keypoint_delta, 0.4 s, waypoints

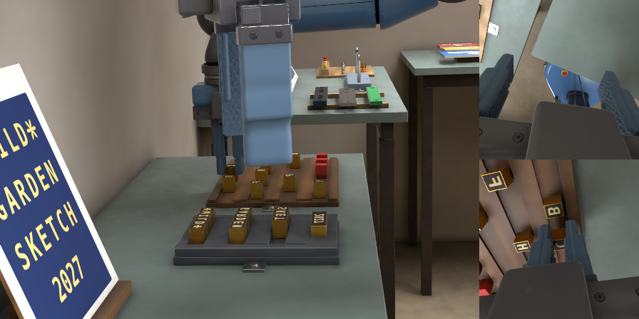R -25 263 1141, 0 100 0, -99 0 12, 16. L 5 97 521, 0 100 0, -14 0 99, 94. Base. Camera 1125, -1 22 98, 100 5 0

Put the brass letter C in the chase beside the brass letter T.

R511463447484500503515500499 L500500500 B500500500
